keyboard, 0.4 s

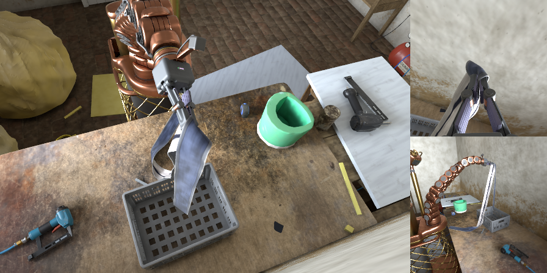R -14 438 283, 31 18 -94, -75 -56 -35, 2. Camera 1236, 4 87 50, 100 -4 0

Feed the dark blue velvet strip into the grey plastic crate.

> d3 f28 s7 i2 j1 x2
